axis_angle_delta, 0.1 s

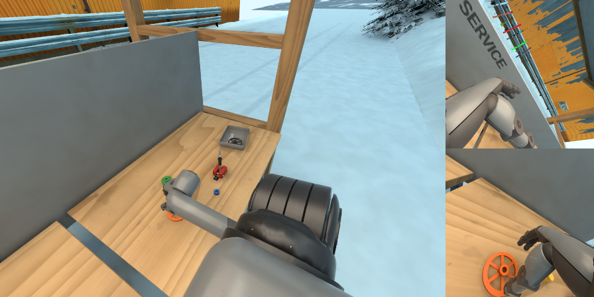R 460 -342 70, 0 0 -100, 95 -30 0, 79, tips 16 -1 124, 28 94 125, 6 95 125, -13 40 67. L 533 320 628, 31 -95 10, -92 -27 30, 96, tips 17 13 122, 29 -106 123, 6 -107 125, -18 -107 121. Base. Head -62 41. Camera 90 -74 706, 36 -67 -65, -88 -47 0

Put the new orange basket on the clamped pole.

right position: -0.1 0.2 -0.6; gripper: 7.6; thumb: 0.0 0.1 0.0; index: 0.0 -0.4 0.0; middle: 0.0 -0.3 0.0; ring: 0.0 0.0 0.0
left position: 0.0 0.0 0.0; thumb: 0.0 0.0 0.0
base: 0.0 0.0 0.0
